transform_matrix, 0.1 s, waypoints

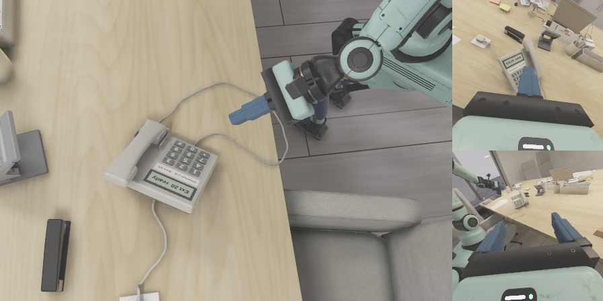R 367 -99 1075, -4 99 -14, 99 2 -12, 94. L 97 645 1033, 48 70 -53, 86 -50 12, 0. Camera -10 909 1740, 12 -27 -95, -79 -61 8
right matrix: 0.111 0.993 -0.037 0.367 0.144 0.020 0.989 -0.099 0.983 -0.115 -0.141 1.075; gripper: 0.094
left matrix: 0.187 0.857 0.480 0.097 0.513 -0.502 0.697 0.645 0.838 0.116 -0.533 1.033; gripper: 0.000

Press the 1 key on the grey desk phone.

left matrix: 0.145 0.938 0.314 0.098 0.648 -0.330 0.687 0.665 0.748 0.103 -0.655 0.979
